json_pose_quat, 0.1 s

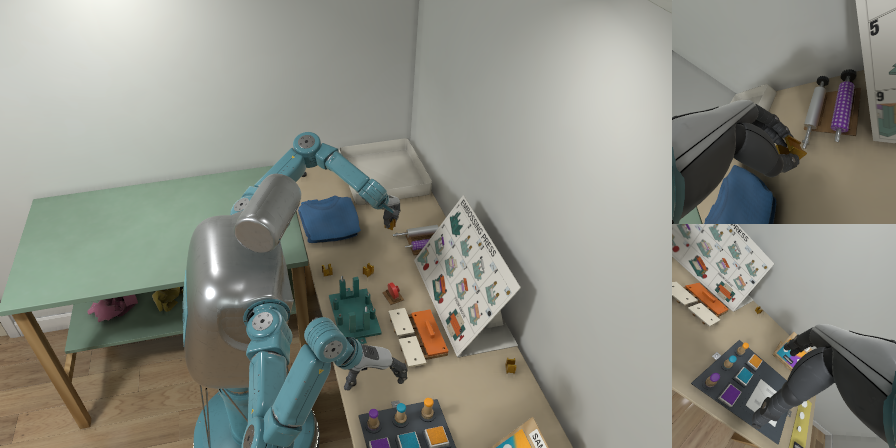R 320 -469 317, 0 0 -100, 100 0 0, 96, tips 15 -12 123, 21 106 124, 4 106 125. L 582 266 120, 0 0 -100, -68 -73 -1, 17, tips 15 -31 124, 23 -62 125, 6 -63 125. Base. Camera 107 -1194 1423, 14 75 -65, 98 -22 -3
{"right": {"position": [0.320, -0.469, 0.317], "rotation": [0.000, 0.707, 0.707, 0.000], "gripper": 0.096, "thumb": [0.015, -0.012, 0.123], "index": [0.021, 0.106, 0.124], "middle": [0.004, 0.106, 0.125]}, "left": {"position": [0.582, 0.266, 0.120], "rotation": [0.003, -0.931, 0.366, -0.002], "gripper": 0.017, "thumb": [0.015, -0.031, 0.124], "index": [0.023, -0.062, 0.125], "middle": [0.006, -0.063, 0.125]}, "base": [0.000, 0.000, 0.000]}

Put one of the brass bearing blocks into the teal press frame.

{"left": {"position": [0.569, 0.242, 0.123], "rotation": [0.000, -0.897, 0.442, -0.001], "gripper": 0.002, "thumb": [0.015, -0.037, 0.122], "index": [0.023, -0.060, 0.124], "middle": [0.006, -0.059, 0.124]}}
